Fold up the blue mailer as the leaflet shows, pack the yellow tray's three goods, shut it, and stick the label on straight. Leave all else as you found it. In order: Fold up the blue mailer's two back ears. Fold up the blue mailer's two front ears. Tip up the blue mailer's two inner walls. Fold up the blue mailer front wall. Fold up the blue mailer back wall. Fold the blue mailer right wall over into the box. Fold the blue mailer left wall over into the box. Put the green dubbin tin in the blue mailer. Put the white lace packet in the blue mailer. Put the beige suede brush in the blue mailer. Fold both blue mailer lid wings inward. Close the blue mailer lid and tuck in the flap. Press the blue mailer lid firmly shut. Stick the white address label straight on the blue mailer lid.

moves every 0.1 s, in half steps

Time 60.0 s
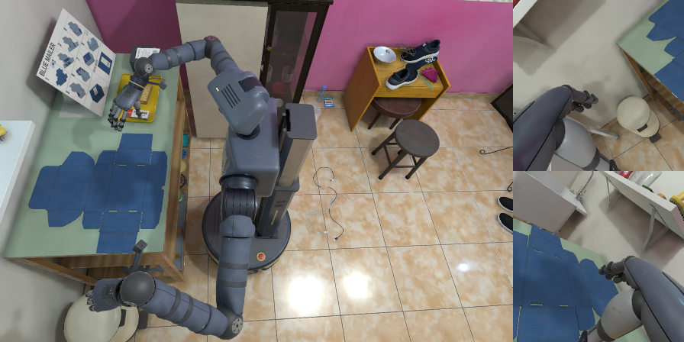C561 R394748434483593467457462418096t515488623i521606624m504606625r487607622l472604602e470725522 L423732275500600500600500501096t515512623i521394624m504394625r487393622l472396602e500740257

Li497500500m500530494r500525500l501510505
Li495500500m501553474r501555484l504540505
Li495500500m502551453r502559458l507562483
Lm502529457r502537446l506551456
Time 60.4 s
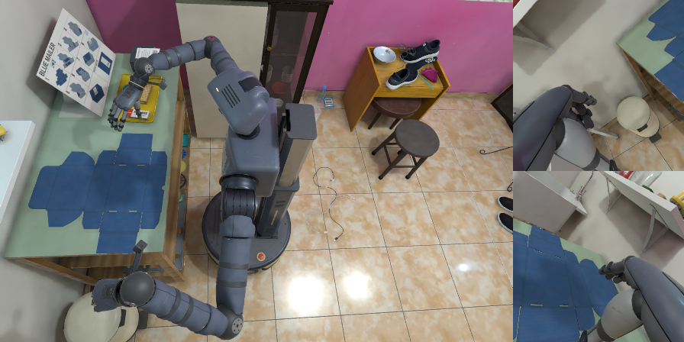C561 R394748434483593467457462418096t515488623i521606624m504606625r487607622l472604602e470724522 L423732275500600500600500501076t515512623i516395624m505448599r488448605l476438606e500740257

Lm501509476r501512463l503524456
Lm500501492l500502474
Lr501500496l500500494
Lm500500499l501500498
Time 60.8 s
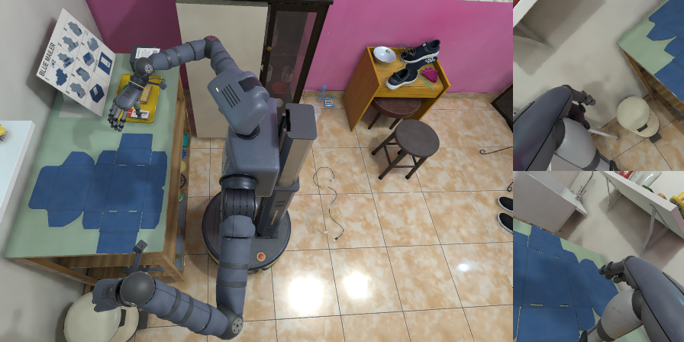C561 R394748434483593467457462418096t515488623i521606624m504606625r487607622l472604602e470724522 L423732275500600500600500501072t515512623i515395624m506456574r490460567l478462562e500740257

Ll501500498
Ll501500498
Rm500499500 Ll500500499
Ri498500500m500488501r500494501l500499501 Ll500499499
Ri496500500m500457488r500467498l502482507
Ri495500500m501442464r502438474l505451500
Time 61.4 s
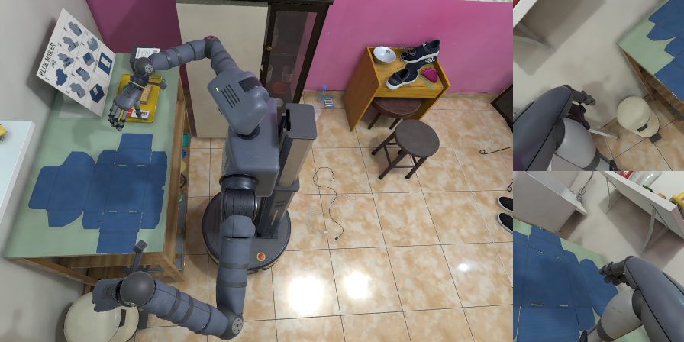C561 R394748434483593467457462418094t515488623i519606624m504588625r487595623l472600605e470724522 L423732275500600500600500501072t515512623i515395624m506456574r491460566l479461559e500740257

Rm502457455r502445453l507438474
Ri498500500m502481466r503470452l505457454
Rl503485459
Rm500498493r500499491l500500480
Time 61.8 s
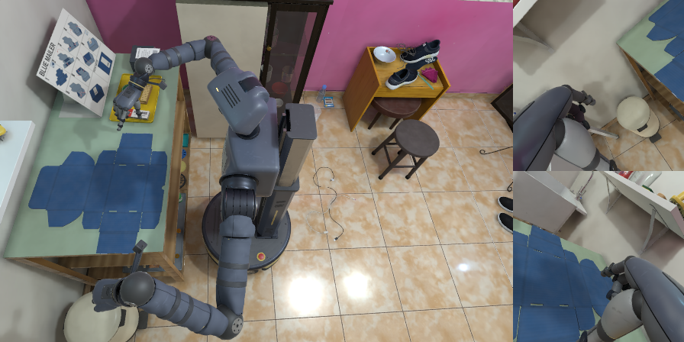C561 R394748434483593467457462418072t515488623i516605624m506544579r490540572l478538566e470724522 L423732275500600500600500501072t515512623i515395624m506456574r491460566l479461559e500740257

Rm500499495
Rr501500498l500500498
hold
Rr500500498
Rr500501498
hold
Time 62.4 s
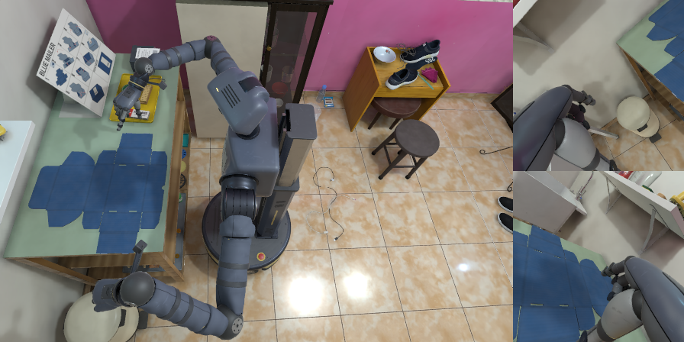C561 R394748434483593467457462418072t515488623i515606624m506543574r490540567l478539560e470724522 L423732275500600500600500501072t515512623i515395624m506456574r491460566l479461559e500740257

Rt500502501i500498501 L498500501t500498501i500502501
R488508497498498501500t500504501i500496501r500500499 L480514523504512505500
R472520494496494501500t500502500i500499500 L454530549507528509500t500498501i500504501
R464526490496494501500t500506502i500496501 L440540563510534513500t500496501i500506502
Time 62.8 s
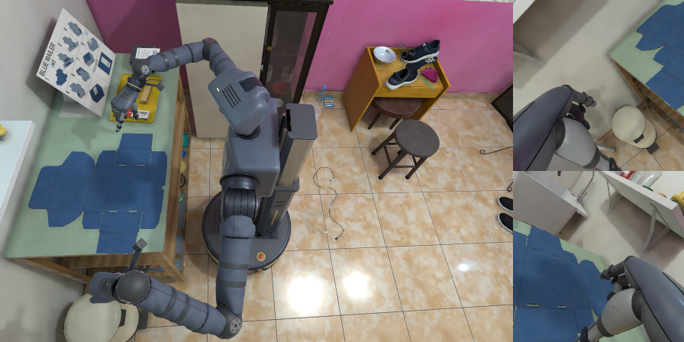C561 R391750433483592465460461417066t515490623i516599626m506543574r490540566l478539560e468726520 L417736282496600504599504487068t515510624i515398625m506456574r491460566l479461559e499741257

R463526491498494501500t500504501i499500500 L437542565510536515500t500497501i500503501
R465524492497494502500t500505501i500499500 L440542566510536515500t500496501i500505501
R465524492496494501500t500499500i500504499 L440540566511536514500t500491502i500510502m500500498r500500498l500500499
R464526493496492501500t500502500i500499499 L440540566511536514500t500496500i500502500m500501500r499500500l500501500
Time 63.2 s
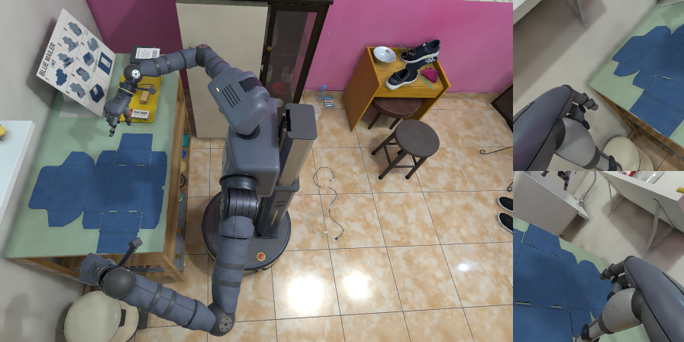C561 R383756431484591461464458417062t515494625i515599626m506543574r490540566l478539560e462731516 L403745297489598513591516462056t515503626i515407627m506456573r490460565l479461559e494744259

R463526491497492502500i500497500 L437542565510536515500t500492501i500506501m500500499r500500499l500500499e450542530
R464526490497494502500 L437542565510536515500t500504499i500495499m500500501r500500501l500500501
R465524492496494501500t500502500i500496500 L438542567511536514500t499500500i500499500
R464524493496494501500t500503500 L438542567511536514500t500488501i500511501m500500499r500500499l500500499
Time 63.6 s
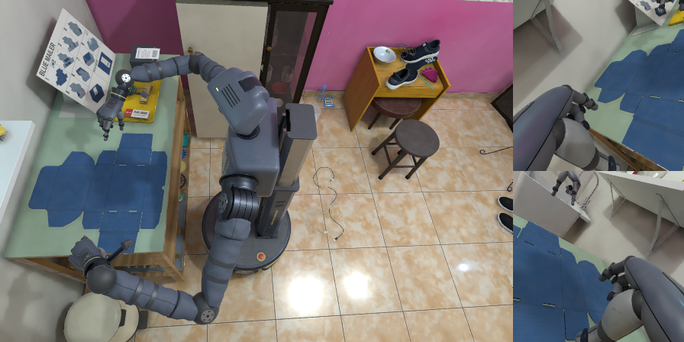C561 R375761429485589458469455416056t515497625i515594626m506543574r490540566l478539560e455736510 L389754311484596524576528441056t515502625i515405627m506456574r490460566l479461560e482753266

R464526493497494502500t500503500i500497500 L437542565511536514500t500499499i500501499m500500501r499500500l501500500
R465526492497494502500t500503499i500497499 L438540564510536515500t500501498
R465524492496494501500t500503499i500497498 L438540564510536515500t500504498i500496498m500500501r500500501l500500501
R464524493496494501500t500503500i500497496 L438542564510536515500t500498499i500501499
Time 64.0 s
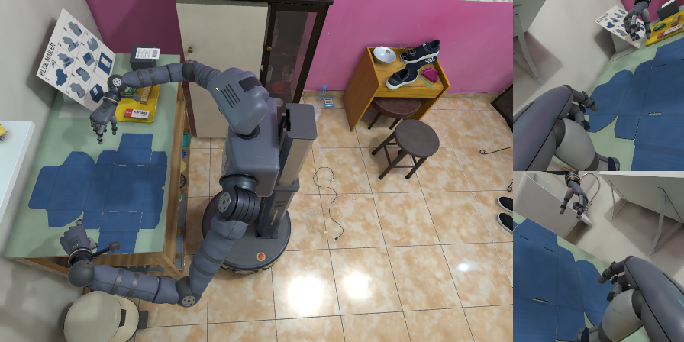C561 R367767427487588454474452416050t516502624i515589624m506543574r490540566l478539560e449741502 L375763326482591536553540425052t515499624i515408626m506456574r490460566l479461560e467761279

R464524493497494502500t500505497i500496493e469508464 L438542564510536513500t500495496i500504498
R463524491497494502500t500507495i500497497 L438542564510534513500t500494493i500505495
R465524492497494502500t500512500i500491501m500500499r500500499l501500499 L440540563508534514500t500493497i500507498
R478518495498496501500t499500498i499500499m500501500r499500500l501500500 L459528542506522511500t501488501i501514498m500500497r500500498l501500498
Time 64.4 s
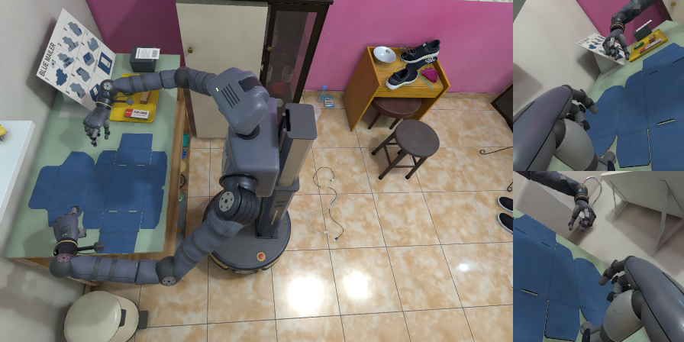C561 R359772425488586451478450416037t516511622i515582621m506543574r490540566l479539559e443743494 L362772340485587547528550418040t515491619i515415622m506456574r490460566l478461560e451761294

Rt500501498i500499499 L485510517502508506500t500500498i500500496m501500500r499500500l501500500
Rt500507496i501494498m500500498r500500498l500501498 Lt500496497i500501500m500500499r500500499l500500499
Rt500499498i500502500m500500501r501500500l500501500 Lt500492495i500505500m500500498r500499498l500499498
Rt500502499i500497499m500500499r500500499l500500499 Lt499504499i499497498m500500501r500500501l500500501
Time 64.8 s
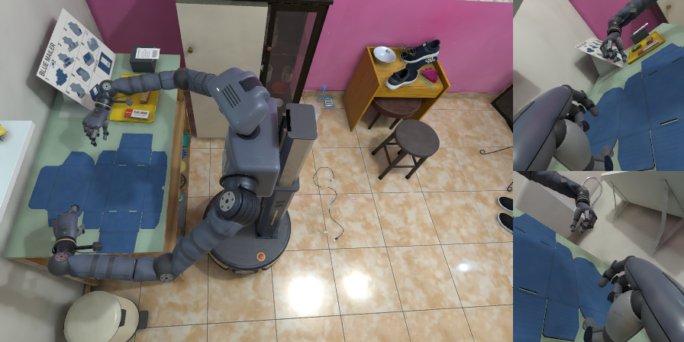C561 R359772425487587452479450416035t515513619i515581620m506544574r490540565l479540559e442743492 L362772341484586548526550418028t515482617i516422621m506456572r490459564l479460558e448760297

Rt500505500i500495499m500500497r500500497l500500498
Rt500496499i500504499m500500501r500500501l500500501 Ll500500501
R500500500t498494498m500500502r500500502 L499500498l501500500
Rt499493498r500500502l500500502 Lt499501500
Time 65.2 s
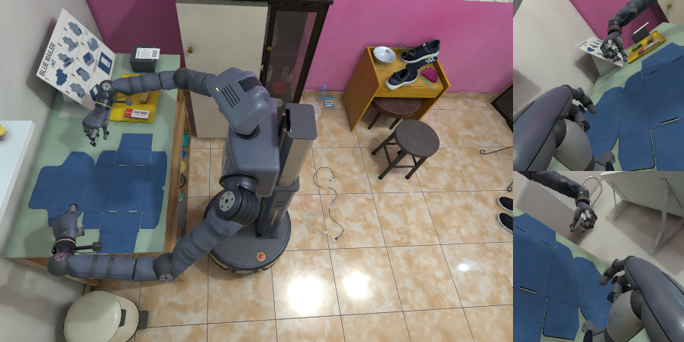C561 R359772425487587452479450416040t514509618i515584619m506544574r490540566l478539559e442744492 L361772341484586548526550418041t515492618i515415618m506456574r490460566l479461559e448760297

Rt500498499r500500501 Lt499500500
Lt501500500
hold
R502510499 L501508502
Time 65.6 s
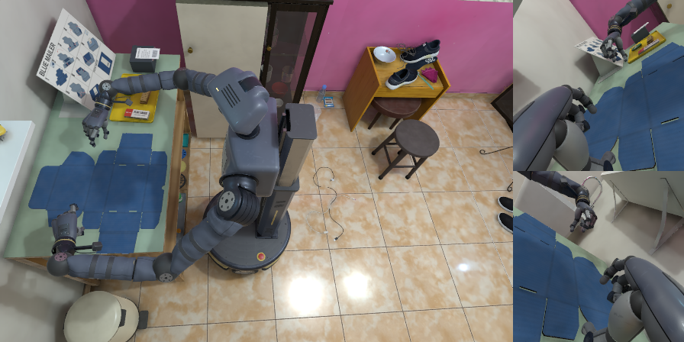C561 R359773425487587452479450416041t515509617i515586618m506544574r490540566l478539559e442744492 L361773341484587548526550418041t515492618i515415618m506456574r490460566l479461559e448760297

R502534493 L501534507
R501554489 L500556510
R500560487500498500500 L500560510
R501554489 L502552509499502498500
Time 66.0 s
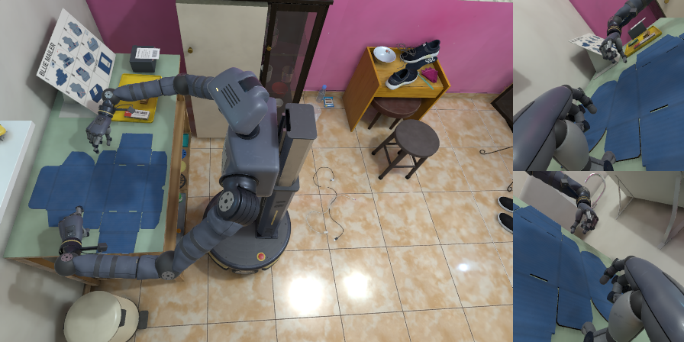C561 R359784423488587451479450416041t515509617i515586618m506544574r490540566l478539559e442748489 L362784343485587548527550418041t515492618i515415618m506456574r490460566l479461559e449763299

R502540493 L501540504
R502524499 L501524502500500500500
R500510500 L501510502
Rt500499500
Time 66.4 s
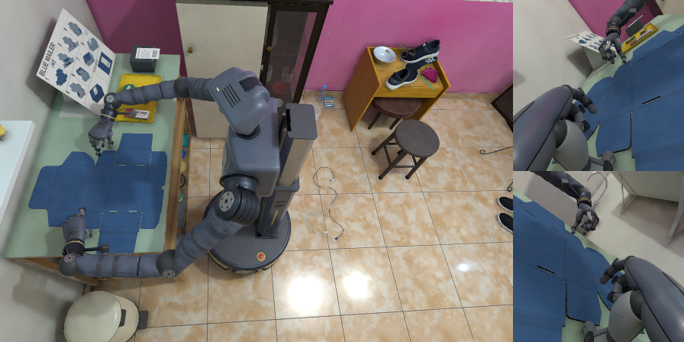C561 R359788422488587451479450416040t515510617i515586618m506544574r490540566l478539559e442751487 L362788343485587547526550417041t515491617i515415618m506456574r490460566l479461559e450764301

Lt500501500
Rt500498501
R499504496t500497501 L498504504
R500502484e497496500 L498504514
R499502480 L498502520
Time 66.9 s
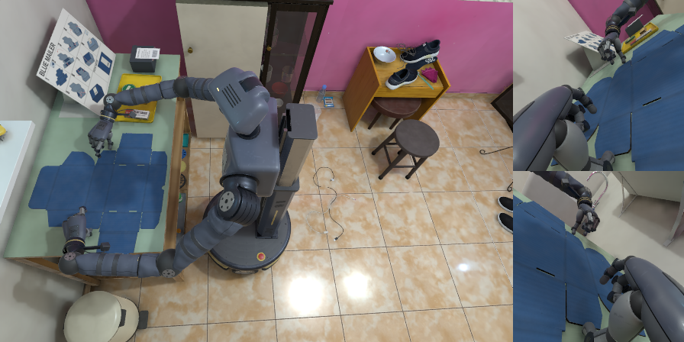C561 R359788421488587452479450416041t514509617i515586618m506544574r490540566l478539559e442750487 L362788344485587547526550417040t515491617i515415618m506456574r490460566l479461559e449765301

R500504487 L498502514t501502500
R499504498 L498504514
R494506515 L494504528
R491500525t502500501 L492500535t502499500
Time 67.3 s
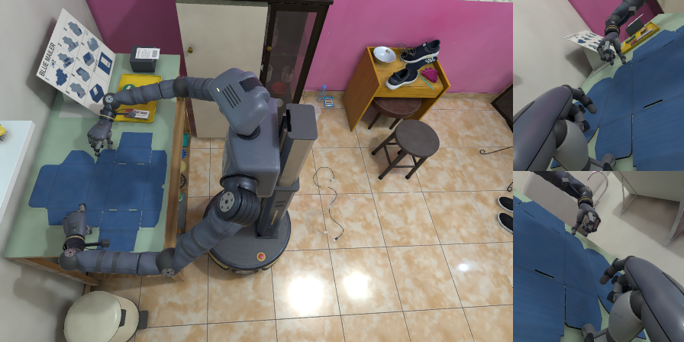C561 R358787422488587452479451416043t514507617i515586618m506544574r490540566l478539559e441750486 L361788348485587547526549417044t514494617i515415618m506456574r490460566l479461559e449765302

R495492519 L494492525t502498500
R498482507t502501500 L497482512t502497500
R502472496 L501470507
R503464488t501503499 L502464509t501497500
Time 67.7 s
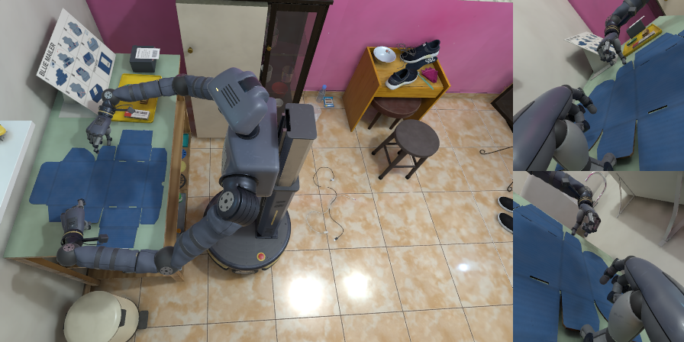C561 R358783424488587452479450416044t515505618i515586618m506544574r490540566l478539559e441748488 L360783350485587547526549417043t515494618i515415618m506456574r490460566l479461559e448764303

R501460482 L500460516t501496499
R500460474t501504499 L499462524
R501464469 L499466531
R501470463t500505499 L500472536t501496499
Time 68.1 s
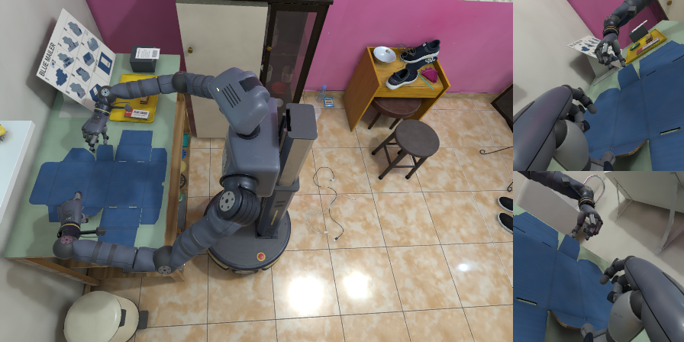C561 R358775419488587452479451416043t515507617i515586618m506544574r490540566l478539559e440745489 L360775355485587547526549417041t515491617i515415618m506456574r490460566l479461559e446763304

R501478456t500504499e491490495 L499476541t501497500
R500484454t500503499 L498484545
R501492453 L498490545
R501504456 L498504542t501501501
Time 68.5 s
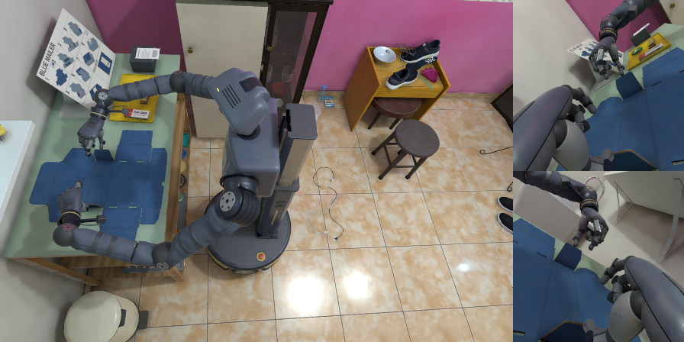C561 R359771410488587452479450416038t516512616i515586618m506544574r490540566l478539559e438743487 L360771364485587547526549417037t516488616i515415618m506456574r490460566l479461559e445763307

R500526462t500498501 L497526538
R500542467 L499542534t500504501
R499548470t499492502 L498548530t499509502
R497548474t499485503 L494548525t499515503
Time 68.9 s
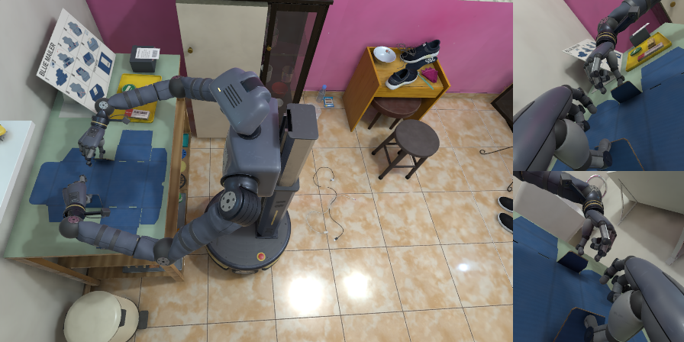C561 R359777403488587452479451416037t515513617i515586618m506544574r490540566l478539559e437746482 L360776371485587547526549417032t517483617i515415618m506456574r490460566l479461559e444764311

R495538478t499486502 L495548519t498521503
R499524480t499492501 L498528517t499512500
R503522485t499496500 L504522515t498507500
R503522488t500499500 L503522513t498503500
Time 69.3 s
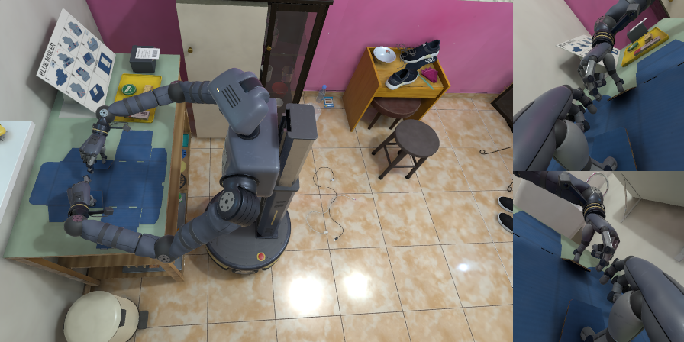C561 R359783399488587452479450416047t514503618i515586618m506544574r490540566l478539559e437750479 L360783375485587547526550417048t514499618i515415618m506456574r490460566l479461559e445767314

R500524490t501501500 L499526511t501500500
R500522490t501502500 L497522510t501498499
Lt501497499
Rt501502500 Lt501496500
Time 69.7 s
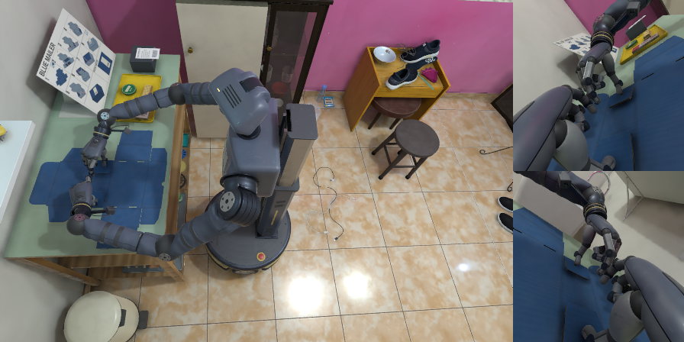C561 R359785398488587452479450416044t513506617i515586618m506544574r490540566l478539559e437751477 L360786376485587547526549417045t514496617i515415618m506456574r490460566l479461559e445767315

Rt502502500 Lt502496500
Rt502502500
R499496508e500492510 L501494492t501497500
R499470537t502501500 L501468463t501498500
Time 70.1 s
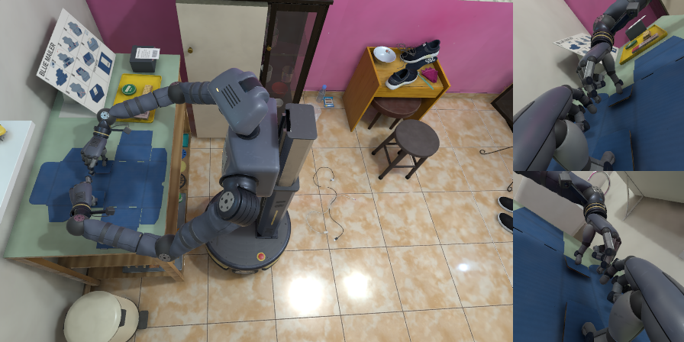C561 R359785400488587452479451416041t515508617i515586618m506544574r490540566l478539559e437750478 L360785374485587547526549417041t515491617i515415618m506456574r490460566l479461559e446768315

R500442564 L503442436
R506434575 L508434427
R510440574t499500500 L516442426t500501501e507480448
R519454569 L524452430e516486446
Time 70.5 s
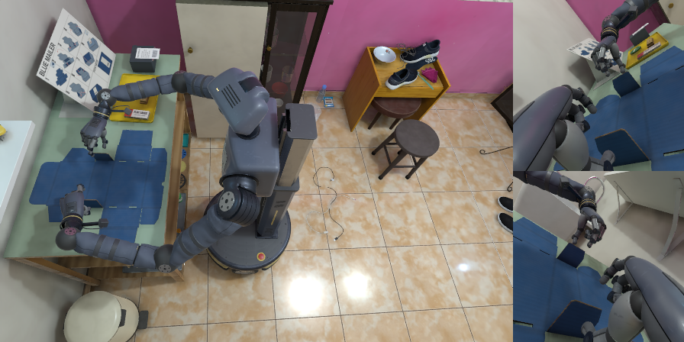C561 R360772416488587452479450416041t515509617i515586618m506544574r490540566l478539559e440745489 L362772358485587547526550417041t515491617i515415618m506456574r490460566l479461559e447764305

R534466560 L538466442
R556482545 L559484458
R576498532e559498565 L576496473
R589508522e568496566 L587506485
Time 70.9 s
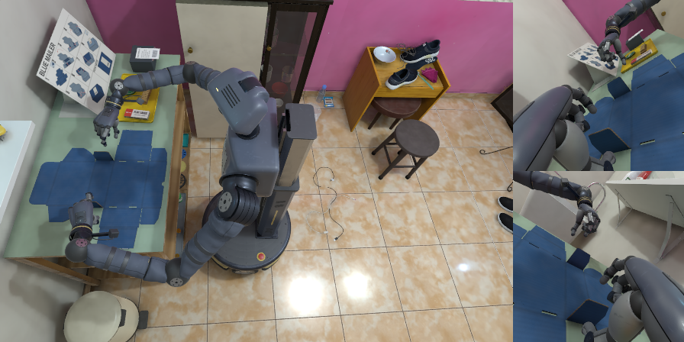C561 R374769425488587452479450416041t515509617i515586618m506544574r490540566l478539559e450743502 L376769350485587547526550417041t515492617i515415618m506456574r490460566l479461559e456767294

R594512515e571498561 L594512490
R595516514e572496555 L595516491
R594514515499500498500e573490550 L595516491
R594514515e573482547 L595514491
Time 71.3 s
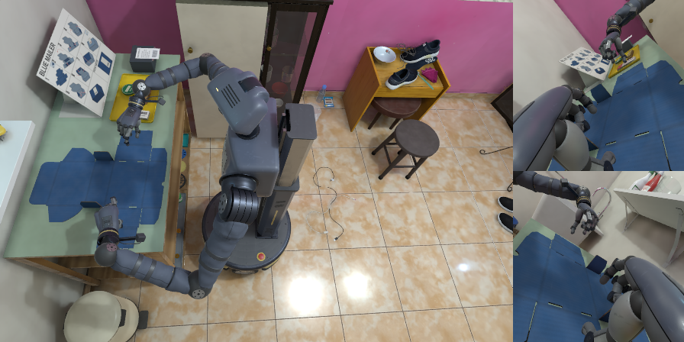C561 R394772428488587451479450416041t515509617i515586618m506544574r490540566l478539559e466742515 L397772348484587547526550417041t515492617i515415618m506456574r490460566l479461559e475773286

R595514514 L596514493
R595516514 L595516491
R578512512 L579512491
R541506506 L543506496
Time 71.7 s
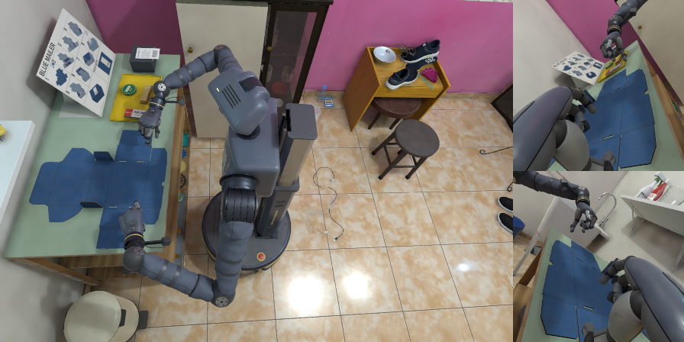C561 R413774431488587451479450416041t515509617i515586618m506544574r490540566l478539559e481736523 L416774347484587547526550417041t515492617i515415618m506456574r490460566l479461559e494774280

hold
R497504500
hold
R502508499 L501510502
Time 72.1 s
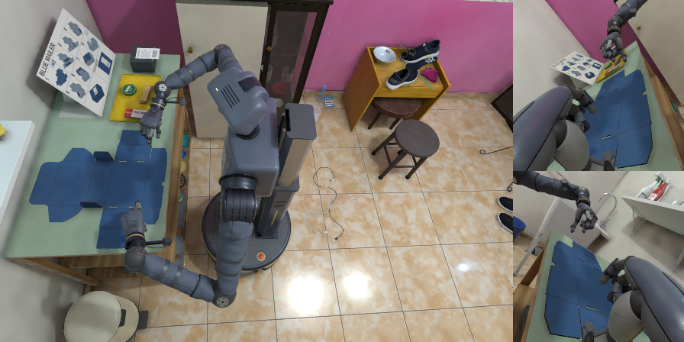C561 R413775431488586451479450416041t515509617i515586618m506544574r490540566l478539559e482736524 L415775347485587548526550417041t515492617i515415618m506456574r490460566l479461559e495774279

R501532494 L501532507
R500554490 L499554511
R501560489 L500562513
R503550488 L501550514
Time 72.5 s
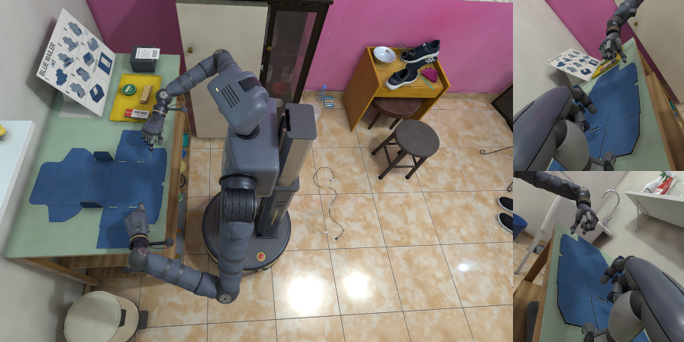C561 R413786429488586451479450416041t515509617i515586618m506544574r490540566l478539559e482741522 L415786349485587548526550417041t515492617i515415618m506456574r490460566l479461559e498777282

R501528482 L501526520
R499508480e488504494 L499508518
R500502487 L499502511
R499500493 L499500506
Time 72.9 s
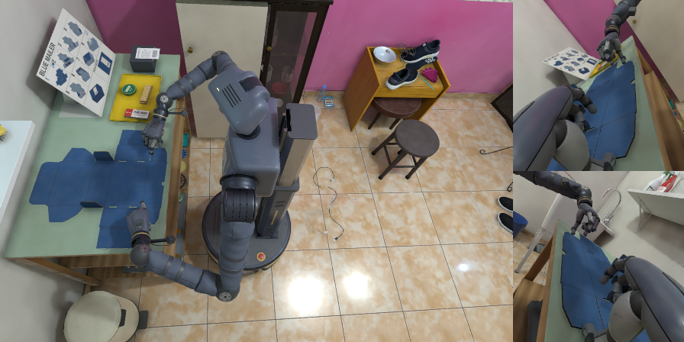C561 R413788426488587452479450416042t514507617i515586618m506544574r490540566l478539559e480742521 L416788352485587547526549417043t515493617i515415618m506456574r490460566l479461559e498778284

R499492496 L500492503
R500480497t502501500 L500480503
R502468493 L499470506t501497499
R501464489 L500464510
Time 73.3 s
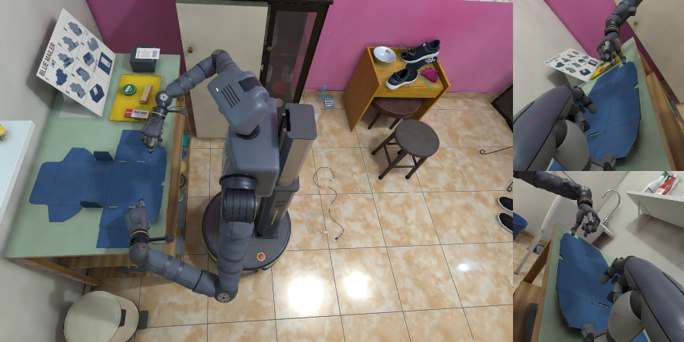C561 R413783426488587452479450416043t514507618i515586618m506544574r490540566l478539559e480741521 L415783352485587547526549417043t514494618i515415618m506456574r490460566l479461559e496778283

R502462483t502502500 L501462517t501496499
R501462476 L500464523
R502464470t502503500 L501466530
R503468465t502504499 L500470536t502496499
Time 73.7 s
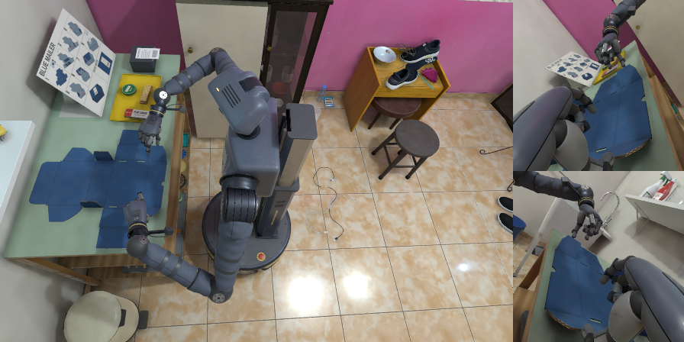C561 R413775421488587452479451416043t515507618i515586618m506544574r490540566l478539559e477739521 L415775357485587547526549417041t514492617i515415618m506456574r490460566l479461559e492776283

R502476458t502504499 L499476541
R502482455 L496482544t502498500
R501490453 L498488545t502500501
R501502453e470506485 L499502544t501501501
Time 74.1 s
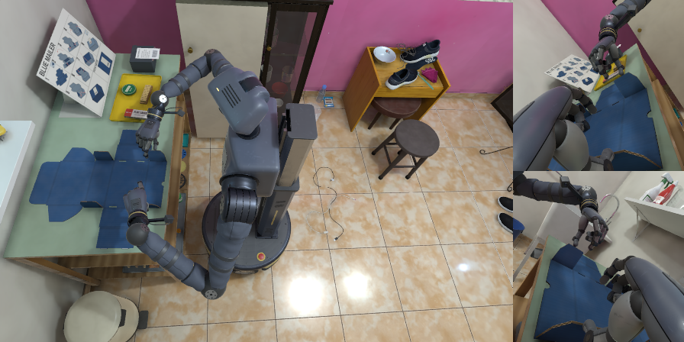C561 R414771412488587452479450416037t516512616i515586618m506544574r490540566l478539559e472739519 L415771366485587547526549417037t515488616i515415618m506456574r490460566l479461559e486777286

R502526460 L500524538t501502501
R501542466t501495502 L499540534t501505502
R500544472t500489503 L498544530t500511502
R498532471t500491502 L497542525t499518503
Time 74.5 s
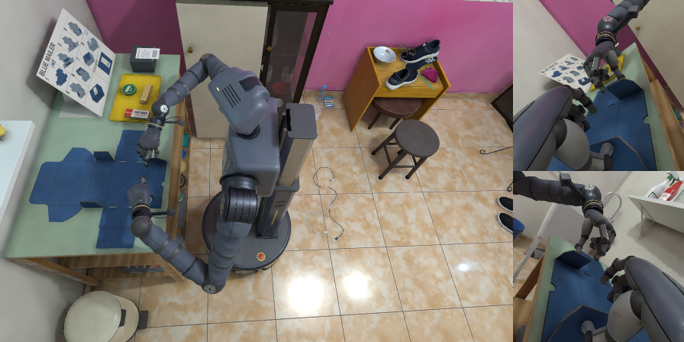C561 R414778406488587452479450416042t516508618i515586618m506544574r490540566l478539559e467743515 L415778373485587547526549417037t516487617i514415618m506456574r490460566l479461559e485780290

R500524474t500495500 L498534520t499517501
R504524482t499497500 L500524516t499509500
R503524488t499499500 L501524514t498505500
R500524490t499500500 L500524513t499501500e510512515
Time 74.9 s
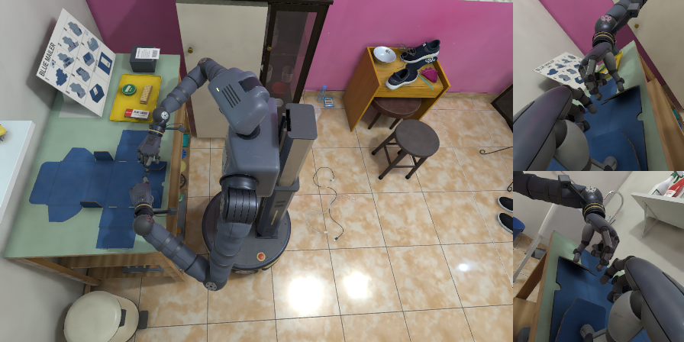C561 R414783402488587451479450416044t516506618i515586618m506544574r490540566l478539559e465746512 L415783376485587547526550417048t515498617i515415618m506456574r490460566l479461559e487783293

R498522488t500501500 L499524511t500499500
R500518490t499501500 L500518510t500497500
R501510494 L499510506t500496500
R500506497t500501500 Lt501496500
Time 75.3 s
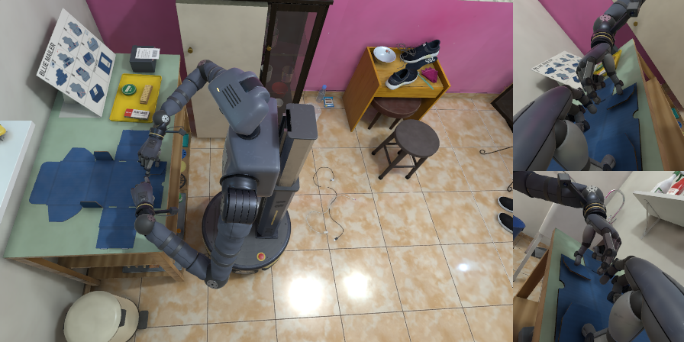C561 R414786400488587452479450416043t514507617i515586618m506544574r490540566l478539559e464748511 L415786378485587547526549417045t514495617i514415618m506456574r490460566l479461559e488784295

Lt501497500
Rt501501500 Lt502497500
R497494510 L500492490
R497464541 L499464460
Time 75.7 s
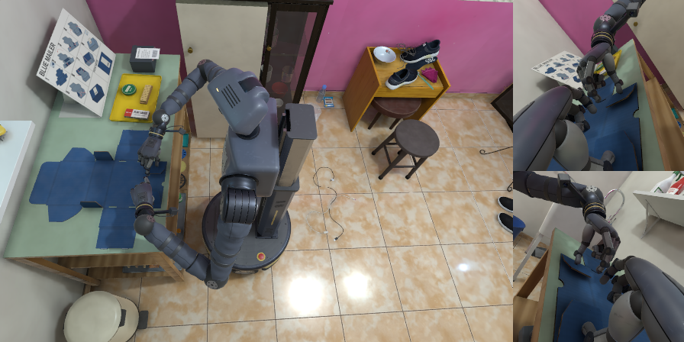C561 R414784402488587452479450416041t515509617i515586618m506544574r490540566l478539559e465748511 L415784376485587547526549417040t515491617i515415618m506456574r490460566l479461559e488784295

R493438569 L497438431
R492432580 L497430418
R486442582e540456535 L489440415t500501500
R473456582 L479458415
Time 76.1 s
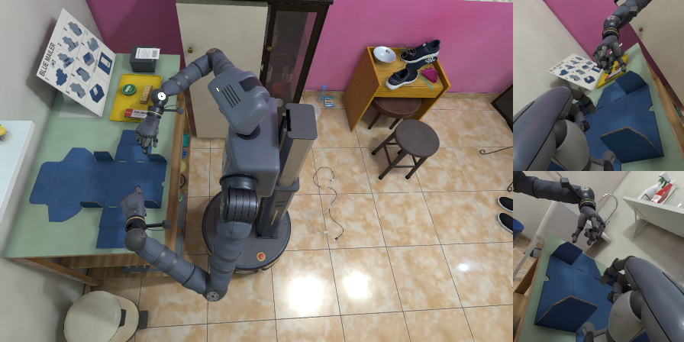C561 R411771420488587451479450416041t515509617i515586618m506544574r490540566l478539559e474739520 L413771358485587547526550417041t515491617i515415618m506456574r490460566l479461559e487776284

R458474582 L466476415
R448498579 L453498418
R440516578 L441514419
R434524578 L437524420
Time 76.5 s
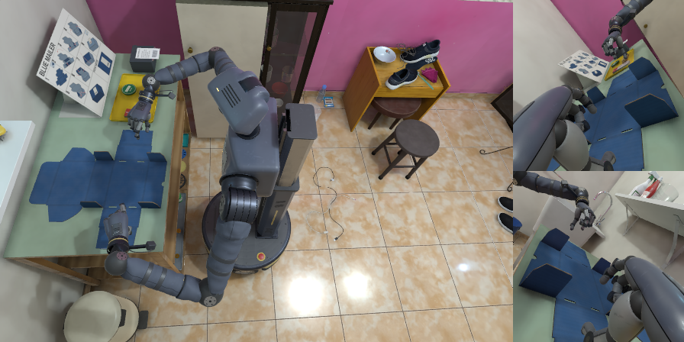C561 R399771437488586451479450416041t515508617i515586618m506544574r490540566l478539559e476738521 L402771340485587548526550418041t515492617i514415618m506456574r490460566l479461559e484771280

R430526576 L435526418
R430528576e467514480 L437526420
R443522563e468508482 L447522433
R469512535 L471512464
